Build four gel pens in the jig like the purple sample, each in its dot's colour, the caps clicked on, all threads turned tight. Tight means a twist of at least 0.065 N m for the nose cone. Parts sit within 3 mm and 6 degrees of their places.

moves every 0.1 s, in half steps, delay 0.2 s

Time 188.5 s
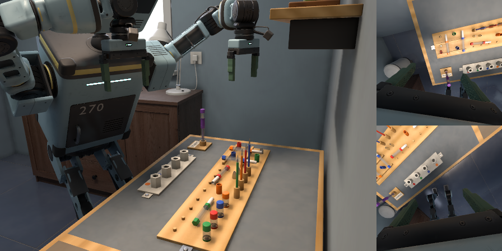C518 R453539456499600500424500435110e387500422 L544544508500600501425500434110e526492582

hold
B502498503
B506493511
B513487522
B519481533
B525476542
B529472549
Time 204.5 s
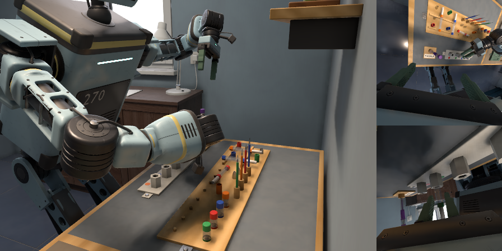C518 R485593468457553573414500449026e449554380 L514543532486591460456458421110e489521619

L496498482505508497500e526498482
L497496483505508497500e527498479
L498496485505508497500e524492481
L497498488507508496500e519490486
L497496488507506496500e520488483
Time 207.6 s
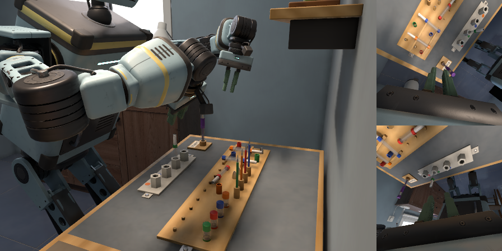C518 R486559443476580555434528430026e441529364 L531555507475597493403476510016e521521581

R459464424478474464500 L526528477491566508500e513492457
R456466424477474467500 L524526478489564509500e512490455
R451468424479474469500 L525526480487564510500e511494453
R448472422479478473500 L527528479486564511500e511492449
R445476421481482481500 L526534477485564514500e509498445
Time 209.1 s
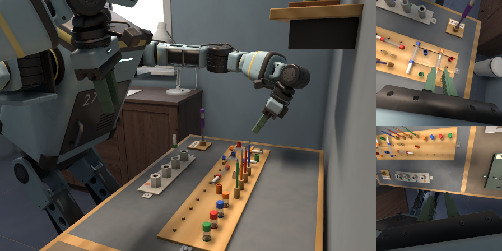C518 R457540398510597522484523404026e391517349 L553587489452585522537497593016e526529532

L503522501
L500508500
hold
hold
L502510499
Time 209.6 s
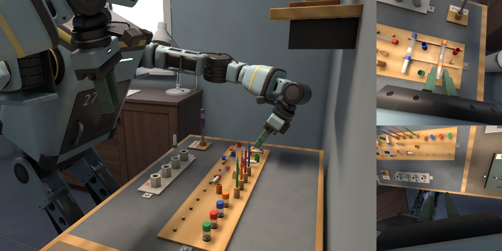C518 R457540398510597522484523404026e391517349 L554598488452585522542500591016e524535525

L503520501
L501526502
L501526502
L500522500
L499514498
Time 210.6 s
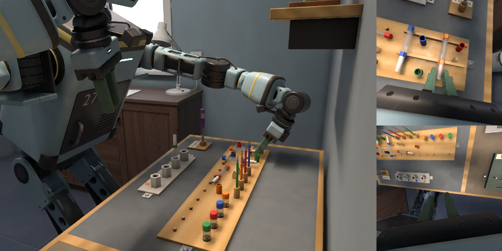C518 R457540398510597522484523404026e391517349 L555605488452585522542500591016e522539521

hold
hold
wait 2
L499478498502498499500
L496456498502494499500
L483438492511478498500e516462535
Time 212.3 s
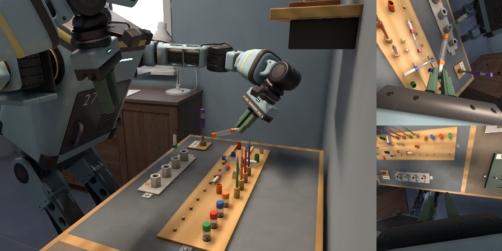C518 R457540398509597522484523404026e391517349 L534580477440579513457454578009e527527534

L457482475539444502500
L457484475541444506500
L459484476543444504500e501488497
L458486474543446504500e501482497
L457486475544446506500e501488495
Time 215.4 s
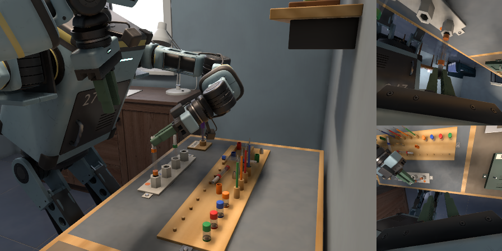C518 R457540398510597522484523404026e391517349 L470576440416553492509501400009e522536521

L500512500
L500512500
L500512500
L500510500
L500510500
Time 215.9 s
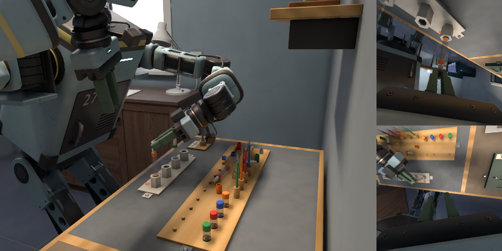C518 R457540398510597522484523404026e391517349 L471578440416553492510501400009e522538520

L500512500
L500512500
L500512500
L500512500
L500512500
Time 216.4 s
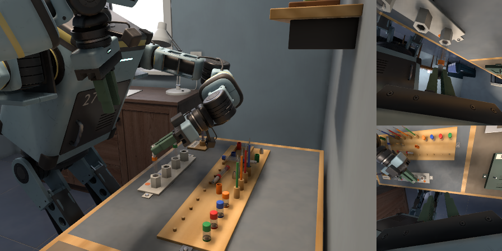C518 R457540398510597522484523404026e391517349 L471581440416553492510501400009e521539520

L500510500
hold
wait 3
L500502500500500500517
hold
hold
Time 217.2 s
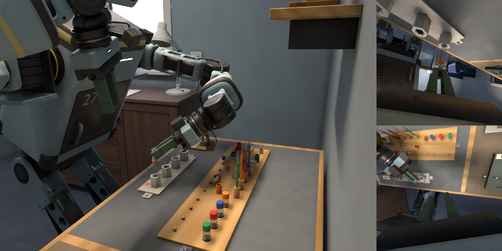C518 R457540398510597522484523404026e391517349 L471584440416553492510500400009e521541520

hold
hold
hold
hold
hold
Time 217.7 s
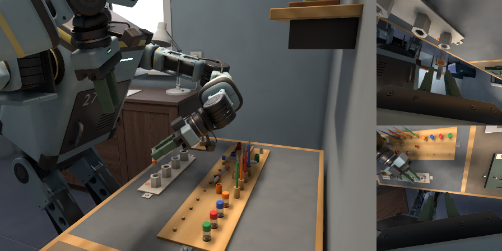C518 R457540398510597522484523404026e391517349 L471584440416553492510500400026e521541520

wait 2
L514484501e504484502
L530468503e508476505
L536460506489508497500e509474506
L534462510478518495494e507482507
L537466510463528490500e505486509
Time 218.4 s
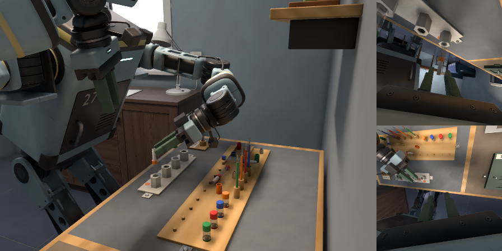C518 R457540398510597522484523404026e391517349 L474581440416553492510500400026e522538521

L538478512452536487500
L536484513449542486500
L534490514449546486500
L533492512449546489500
L531494512449546489500
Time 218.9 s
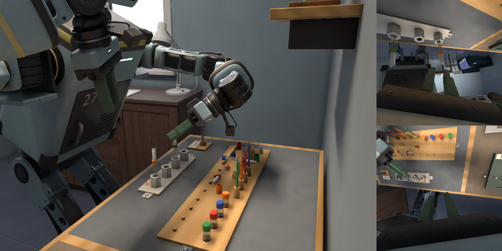C518 R457540398510597522484523404026e391517349 L484573443419559495480466408020e523535523

L531496512451548488500e501494497
L531496512452550490500
L531498512452552490500
L529500513453552491500
L529500513454552493500
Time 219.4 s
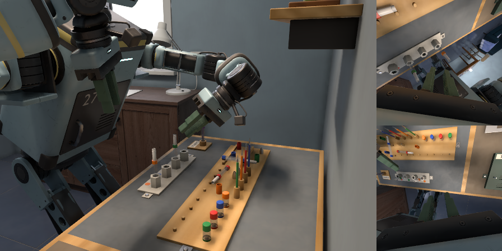C518 R457540398510597522484523404026e391517349 L493571447425566501442434452020e523535522

L529500513454552493500
L528500511456554494500e500494496
L529502513459556494500e500492496
L529502513457556496500e500496496
L531504512457556496500e500496500
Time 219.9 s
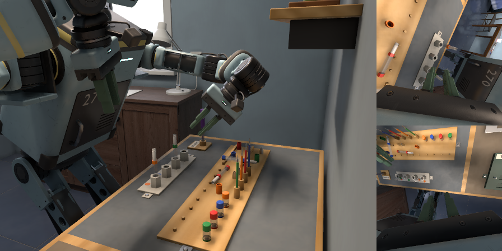C518 R457540398509597522484523404026e391517349 L501571450431572507429431517020e523536522

L531504512460556496500e502482496
L529504513461558498500e503478498
L531504512462560500500e501478495
L532506513462560500500e502480496
L532506513463562501500e502476499
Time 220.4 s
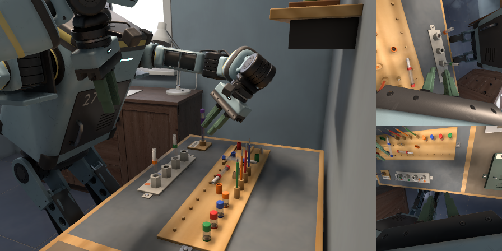C518 R457540398510597522484523404026e391517349 L509572453439578512453452574020e523533521

L534508514465562500500e501478497
L537510515466562502500e501478497
L541510517467562504500e501486497
L547516520472558503500e498500497
L557522524476550503500e499496494
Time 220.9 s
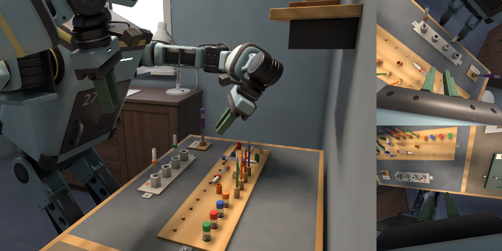C518 R457540398510597522484523404026e391517349 L519574457447583519506482598020e523527520

L572538529485530502500e497498490
L580552531e492514479
L571568527e486530469
L553578522
L532566513
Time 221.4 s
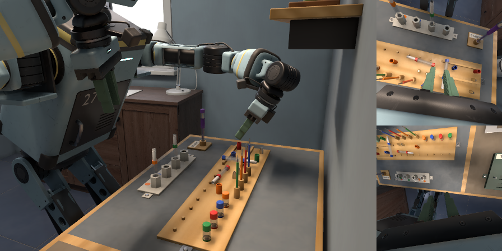C518 R457540398510597522484523404026e391517349 L536582464452585522541500591020e522527517

L513546506
L504526502
L500510500
L499500498500502500500
L499500498
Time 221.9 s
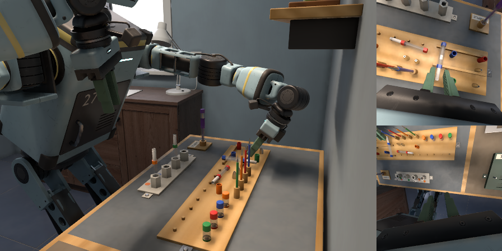C518 R457540398510597522484523404026e391517349 L544597468452585522541500591020e517535510

hold
hold
L501510502
L501522502
L500528500
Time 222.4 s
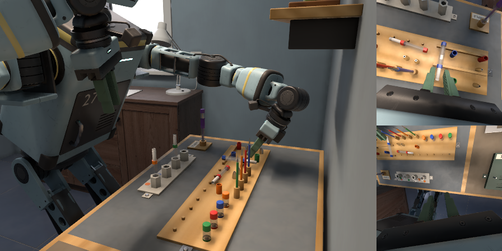C518 R457540398510597522484523404026e391517349 L544597468452585522542500591020e517536509

L500528500
L500522500
L500516500
hold
hold
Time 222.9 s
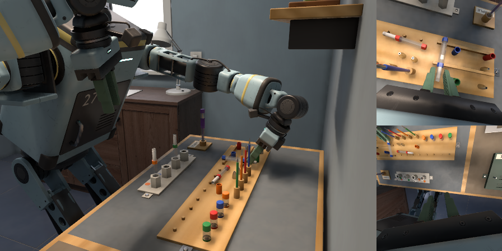C518 R457540398509597522484523404026e391517349 L544604468452585522542500591020e513539504

hold
L502500499500498500480
hold
hold
hold
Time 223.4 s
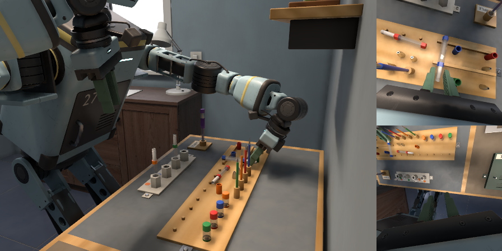C518 R457540398510597522484523404026e391517349 L545605468452585522541500591019e512540502

hold
hold
L499480498
L497458499502496499500
L491444501511476498500
L482442497521456496500
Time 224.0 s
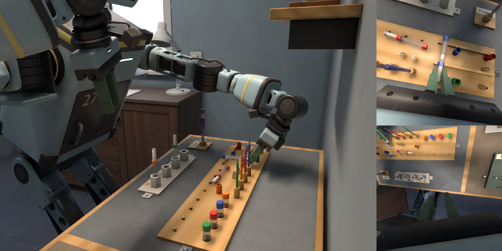C518 R457540397510597522484523404026e391517349 L544602468452585522541499591009e513539504

L473446493528446497500e520470537
L468454494529442498500e519472535
L468462494532440499500
L468468494532440499500
L465470493534440498500
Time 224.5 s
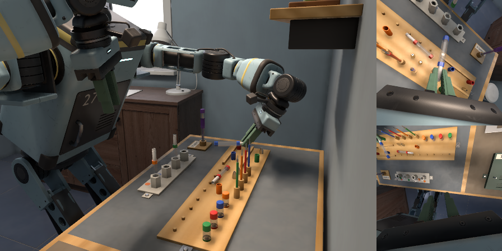C518 R457540398510597522484523404026e391517349 L538588467446582518497477597009e522531517

L465472493535442500500
L467476492536442501500e507486519
L467480492537442503500e506486517
L465480493537444503500e506490517
L465482493539446502500e505490516
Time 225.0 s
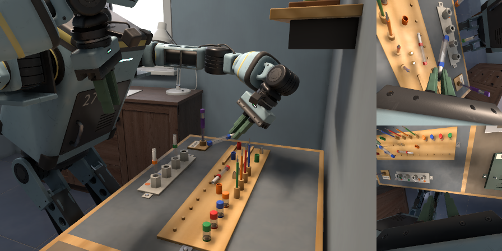C518 R457540398509597522484523404026e391517349 L528580465438578512449448569009e524528524

L468484494540446504500e505490516
L467484492541444506500e505490516
L465484493544446506500e504490514
L465484493544448506500e503488512
L465486493542450507500e503488512
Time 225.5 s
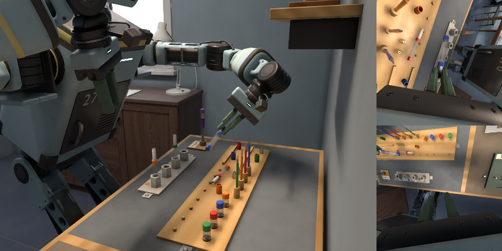C518 R457540398510597522484523404026e391517349 L519575463431572506429431511009e526525529

L464486491545450508500e502486511
L463488492546450510500e502486508
L463488492546452510500
L463488492547452509500e502496508
L461490493548454510500e503518512
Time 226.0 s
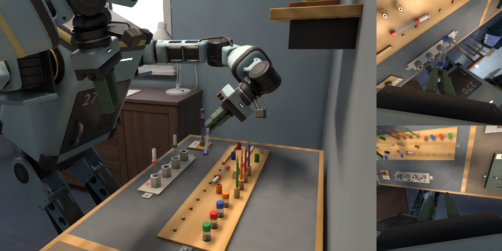C518 R457540398510597522484523404026e391517349 L509572461425566501443435450009e527521532

L458490493549454512500e503524512
L457492491549456512500e501524513
L453490489549456512500e501514513
L449494489551458514500e500516512
L444496489548462513500e500522507
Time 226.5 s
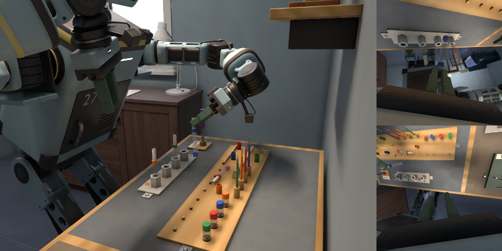C518 R457540398509597522484523404026e391517349 L497569458419559496480466408009e527524535

L442500489543466513500e499524505
L437510489527478509500
L437520489511490503500
L461530493
L486532497500500500500
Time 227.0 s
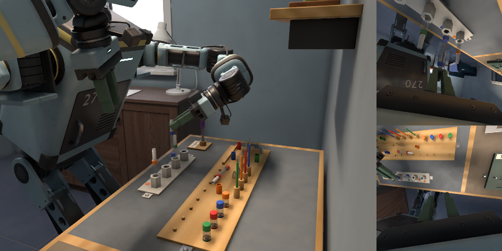C518 R457540398510597522484523404026e391517349 L481570455415553492509500400009e527529536

L497520499
L500508500
hold
L500500500
L500500500
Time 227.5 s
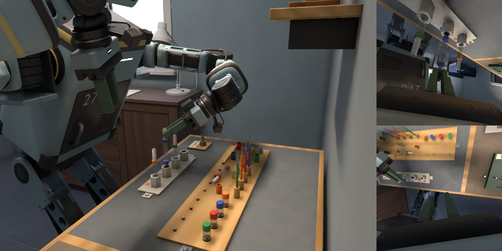C518 R457540398509597522484523404026e391517349 L477575455415553492510501400009e526533535

L500504500
L500508500
L500510500
L500510500
L500510500
L500510500
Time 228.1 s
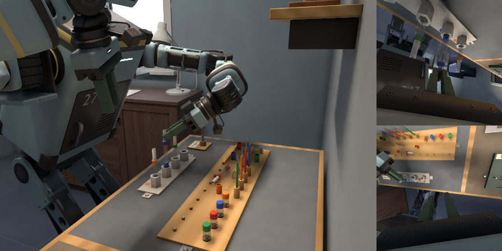C518 R457540398510597522484523404026e391517349 L477577455415553492510501400009e526534535

L500510500
L500512500
L500512500
L500510500
L500510500
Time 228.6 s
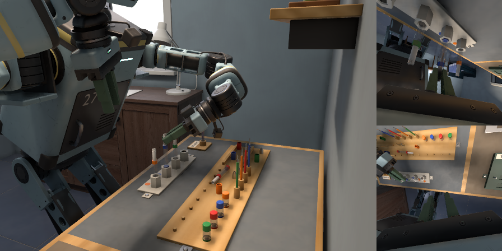C518 R457540398510597522484523404026e391517349 L477580455415553492510501400009e526535535

L500510500
L500510500
L500510500
L500510500
L500510500
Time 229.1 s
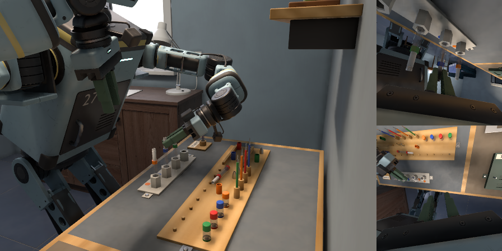C518 R457540398510597522484523404026e391517349 L477583455415553492510501400009e525537534

L500510500
L500508500e501498497
L500506500
hold
hold
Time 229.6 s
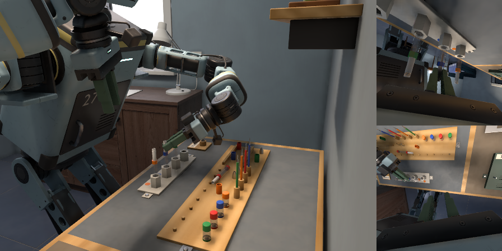C518 R457540398509597522484523404026e391517349 L477585455415553492510501400009e525538534

L500500500
hold
hold
hold
L500500500500500500517
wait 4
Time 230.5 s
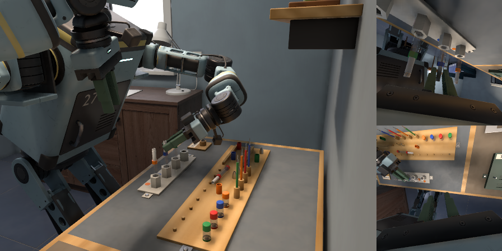C518 R457540398510597522484523404026e391517349 L477585455415553492510501400023e525538534

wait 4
L515486502
L530474503502500499500
L537472499508498490500
L535480493517496482500
L542492484531490470500
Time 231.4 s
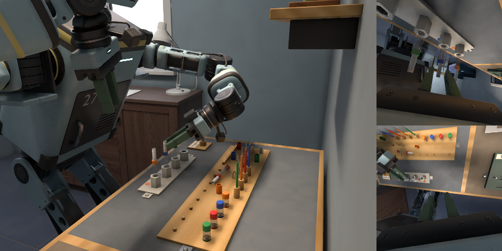C518 R457540398510597522484523404026e391517349 L480582455416553492510501400026e526536535

L543504483541488459500
L529504490527492472500e494466466
L510502497510496489500e498516492
Le500542507
L501502502e498548508
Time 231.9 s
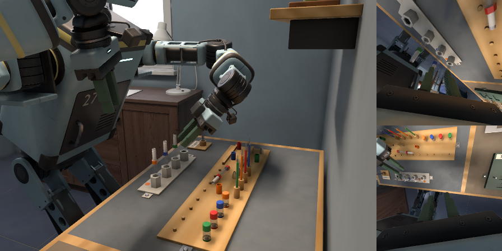C518 R456540397510597522484523404026e391517349 L490580452432574503520522405026e525523526

Le495548508
L500500500500500500494e493546504
L512506497512494486500e494516487
L531512490531486462500
L542514484539478446500
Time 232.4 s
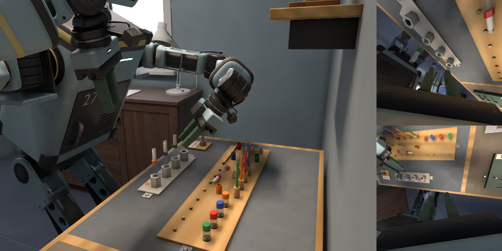C518 R457540398510597522484523404026e391517349 L491580452433574503521523405020e524536527

L544518485541474440500
L544520487538474439500
L544520487534472437500
L544522487530472435500
L544524487527472432500
